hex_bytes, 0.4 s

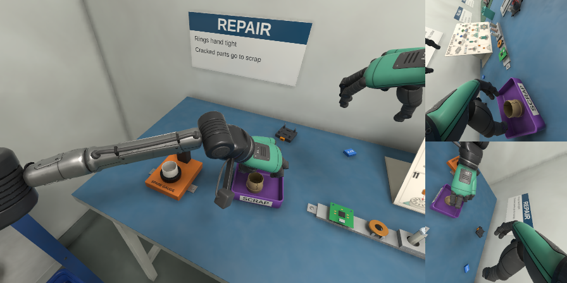R 308 217 349, 32 87 38, -76 0 65, 76, tips 15 1 124, 23 92 125, 6 92 126, -10 40 66, -22 39 60. L 114 400 347, 4 87 48, -100 1 6, 58, tips 15 -10 124, 24 -83 126, 6 -83 125, -10 -40 65, -21 -40 58. Base. Head 1 32. Camera 479, 0 66 75, 100 0 0

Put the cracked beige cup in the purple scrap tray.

80080080080080080035E8008008008008008008008008008008008008008008007FE95044A80080080064E800800800800800800800800800800800800806810810800800800800800
